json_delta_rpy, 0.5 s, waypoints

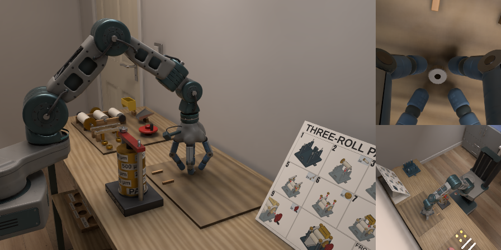R 636 25 42, 5 -1 -100, 56 83 2, 44, tips 0 -32 157, 30 0 158, 0 31 158, -32 0 158. Base. Camera 77 -904 562, 48 82 -33, 87 -50 1

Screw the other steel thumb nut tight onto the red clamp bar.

{"arm": {"position": {"x": 1.9, "y": -0.9, "z": -15.4}, "rotation": {"roll": 0.8, "pitch": 2.8, "yaw": 0.0}, "grip": 0.18, "thumb": {"thumb_x": 0.0, "thumb_y": 7.6, "thumb_z": 0.0}, "index": {"index_x": -11.1, "index_y": 0.0, "index_z": 0.0}, "middle": {"middle_x": 0.0, "middle_y": -9.3, "middle_z": 0.0}, "ring": {"ring_x": 9.3, "ring_y": 0.0, "ring_z": 0.0}}}
